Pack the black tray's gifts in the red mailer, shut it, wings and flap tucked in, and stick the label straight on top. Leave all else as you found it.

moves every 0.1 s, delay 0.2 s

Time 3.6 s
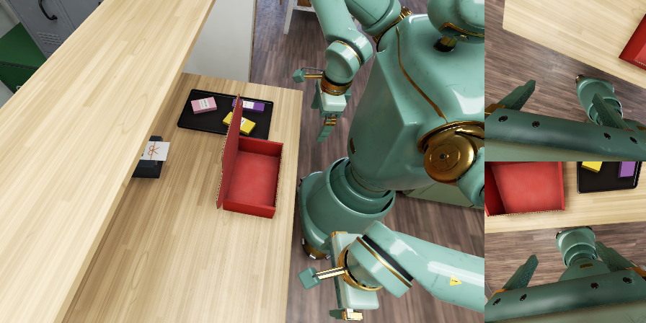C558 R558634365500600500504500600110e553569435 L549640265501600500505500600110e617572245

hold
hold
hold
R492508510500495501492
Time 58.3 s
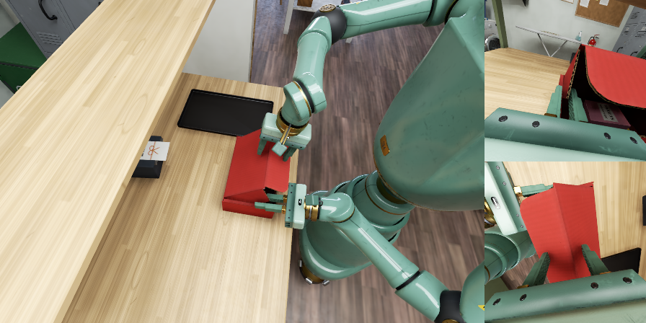C558 R525642342485599503403484518061e560590408 L518660317404517521521500598014e609634244

L512497491499504496500
L499499488498509493500
L490501488497511491500
L486503491497512490500
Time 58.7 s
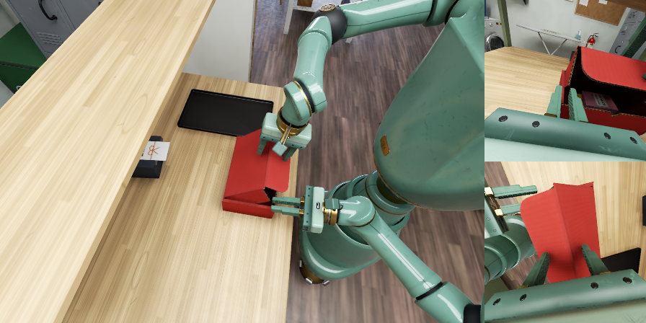C558 R526642342484599503403484518061e560590408 L526658312406523526527501596014e611629236

L482506499498511491500
L480510504498509492500
L485512505499506495500
L492512503
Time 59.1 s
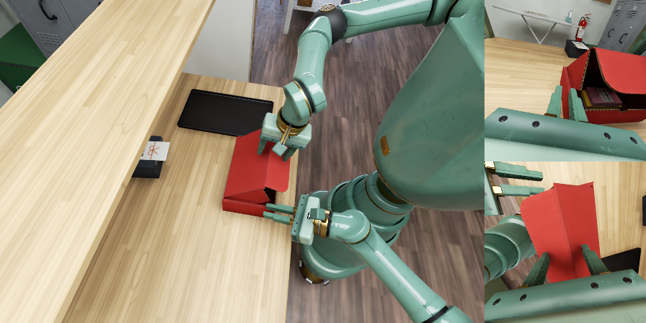C558 R525642342485599503403484518061e560590408 L520661311414534538541500591014e601622230

L499511501
L500510500499500498500
hold
hold
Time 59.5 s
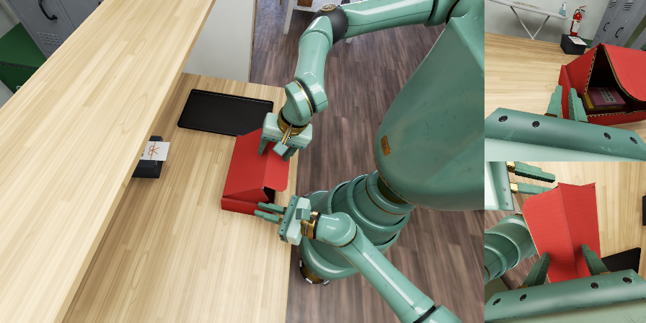C558 R526642342484599503403484518061e560590408 L517662312416535542544500590014e599622231

hold
R491507501501499505500
R484514503501499511493
R484515503502500515500
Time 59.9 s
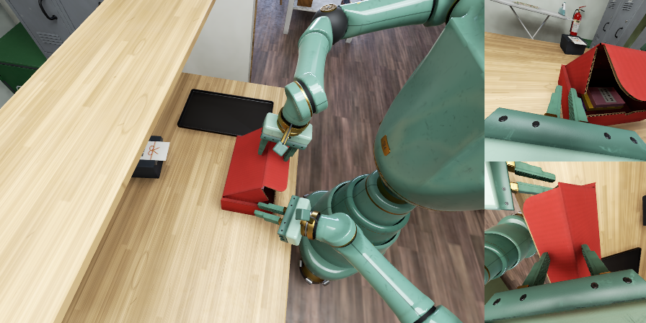C558 R525643342482598503403482518062e560591408 L517662312416535542545499590014e599622231

R488512502503500517491
R492510501503500518500
R495510501502500518491
R499515500502500516500
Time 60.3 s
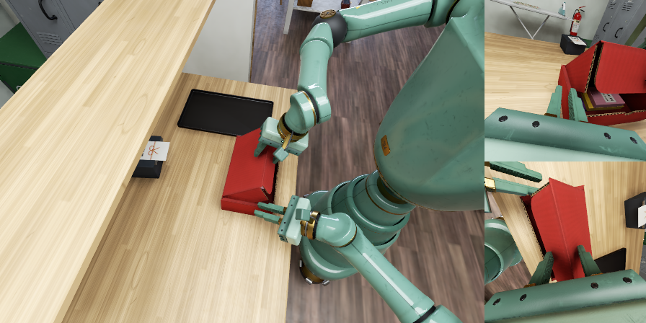C558 R520648343460591508410459516046e561595408 L517662312416535542544499590014e599622231

R504521500502500512500
R506523499500500502500
R507522499499500491500
R506516500498500485500
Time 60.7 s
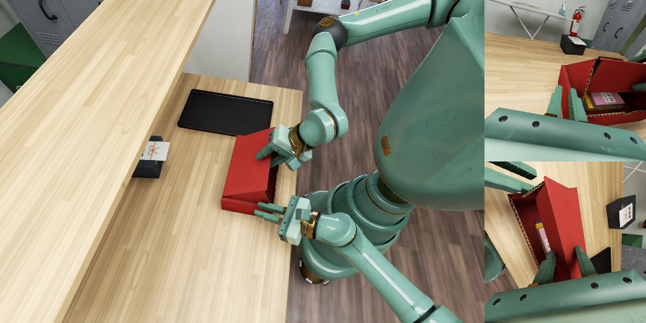C558 R522654343446583510418445515038e563600408 L517662312416535542544499590014e599622231

R506511500498500482505 L501508499
R506507500498500481500 L502498494
R507506500497500481515 L504486489
R509506499497500481500 L505479483e499478481
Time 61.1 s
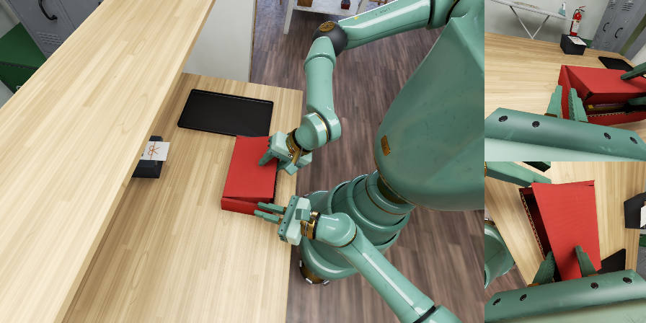C558 R525659342466594506407466517045e563600408 L517662312417536542545499590014e599621230

R512507498497500483505 L505479482e501477481
R511511498499500489500 L503488488e502486489
R507515499500500496500 Le501495496
R505517500500500500500 L501500500
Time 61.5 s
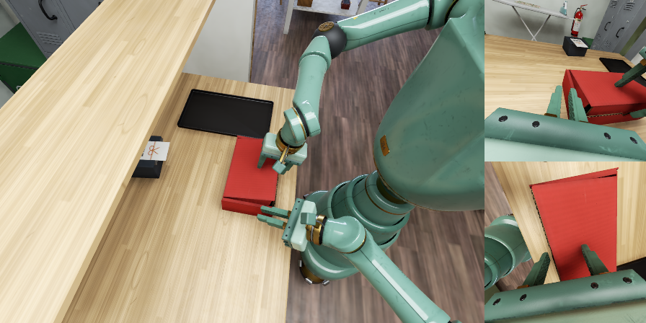C558 R528662342487599502402487518061e564601406 L518655305417538541544500590014e599613223

R505515500500500502500
R504510500
L500500500
hold
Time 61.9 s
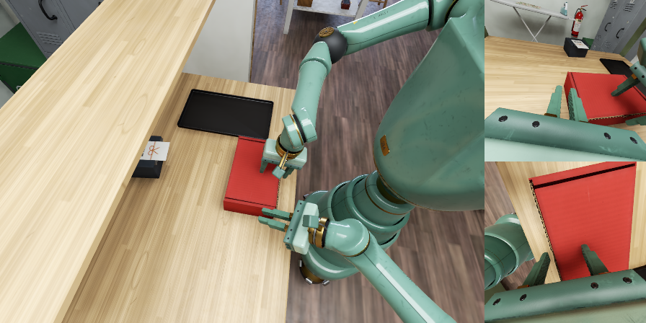C558 R529666341485599503403484518062e565604406 L518654305417538541544500590014e599613223

R502505500
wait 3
L499501499
hold
hold
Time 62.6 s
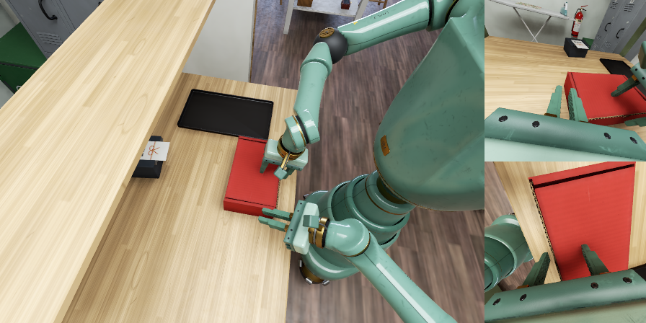C558 R529667341484599503403484518061e565604406 L518655305417538541544500590014e599613223

hold
R503491500
R502479503500500499496
R488476518501501506500
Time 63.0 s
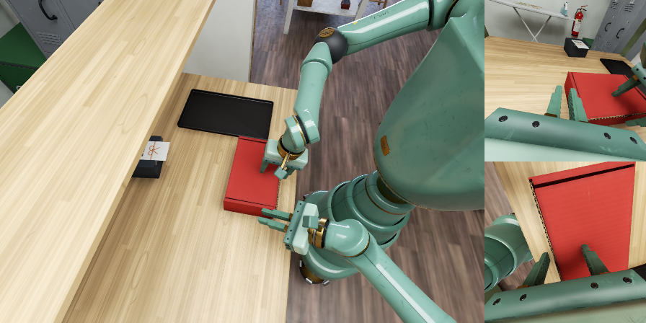C558 R530664341485599503403485518059e565603406 L518655305417538541544500590014e600613223

R476484534502502512496
R468491544503503516500
R466495546504503517496
R465496546504503517500
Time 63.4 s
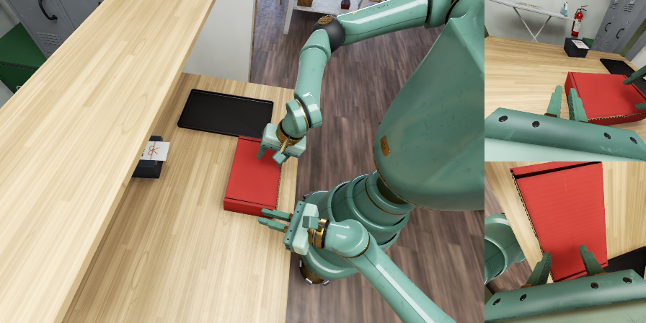C558 R520658356468594507408467520049e564599417 L518655305417538541544500590014e599613223

R465495546504503518497
R465495547504503518500
R466496547504503518496
R466496547504503518500
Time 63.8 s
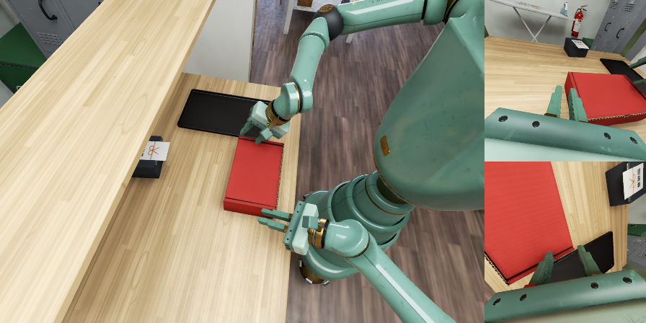C558 R508656373449585514418447520046e567599430 L518655305417538541544500590014e599613223

R467495546504503518496
R467494547504503518500
R467494547504503518497
R467494547504503518500e507499514
